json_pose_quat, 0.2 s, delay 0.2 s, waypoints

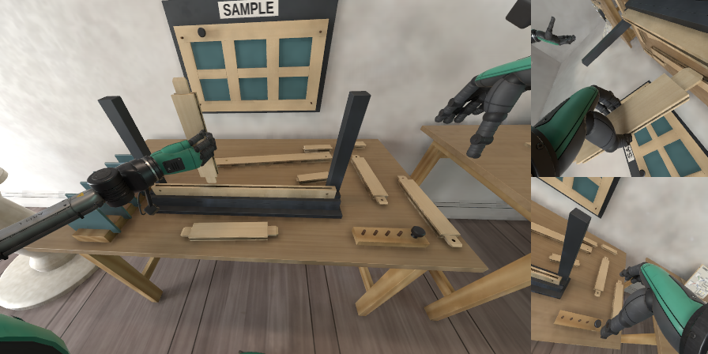R 526 -258 1101, 8 5 -100, 100 -6 7, 96, tips 15 -12 123, 21 106 124, 4 106 125, -13 107 122, -28 104 102. L 556 301 1012, 99 15 0, -15 99 0, 46, tips 15 -15 124, 21 -76 125, 4 -76 126, -12 -77 122, -27 -72 109. Base. Head 12 31. Camera 164 19 1261, 74 18 -65, 20 -98 -4
{"right": {"position": [0.526, -0.258, 1.101], "rotation": [0.008, 0.726, 0.686, 0.046], "gripper": 0.096, "thumb": [0.015, -0.012, 0.123], "index": [0.021, 0.106, 0.124], "middle": [0.004, 0.106, 0.125], "ring": [-0.013, 0.107, 0.122], "little": [-0.028, 0.104, 0.102]}, "left": {"position": [0.556, 0.301, 1.012], "rotation": [0.706, -0.051, 0.704, 0.054], "gripper": 0.046, "thumb": [0.015, -0.015, 0.124], "index": [0.021, -0.076, 0.125], "middle": [0.004, -0.076, 0.126], "ring": [-0.012, -0.077, 0.122], "little": [-0.027, -0.072, 0.109]}, "base": [0.000, 0.000, 0.000], "head": [0.209, 0.540]}

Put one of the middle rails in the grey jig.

{"right": {"rotation": [0.007, 0.726, 0.686, 0.042]}, "left": {"position": [0.556, 0.302, 1.003], "gripper": 0.033, "thumb": [0.015, -0.054, 0.112], "index": [0.020, -0.054, 0.120], "middle": [0.004, -0.064, 0.122], "ring": [-0.012, -0.070, 0.121]}}
